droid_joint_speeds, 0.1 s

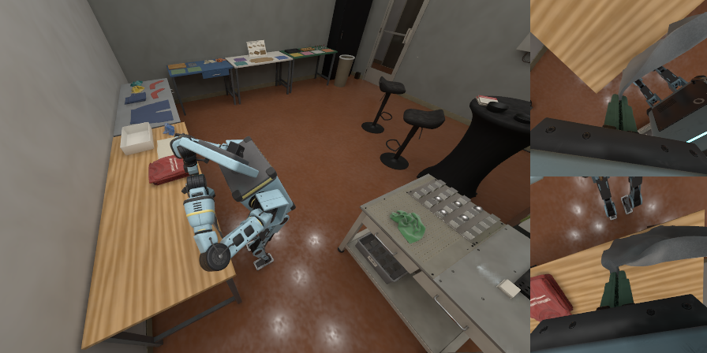R joints 129 32 -64 121 -58 111 104, 319 -122 386, -1 0 -100, 10 100 0, 3. L joints 125 30 -59 121 120 -114 46, 320 122 384, 1 0 -100, -82 -57 -1, 2. Torso joints 440. Base. Camera 292 730 1187, -30 -62 -72, -90 44 0

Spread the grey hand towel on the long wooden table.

[0.00, 0.01, -0.01, -0.02, -0.01, 0.00, -0.02, 0.95, -0.01, 0.03, 0.00, 0.01, -0.01, 0.02, 0.02, 1.00, 0.000, 0.000, 0.000, 0.00]
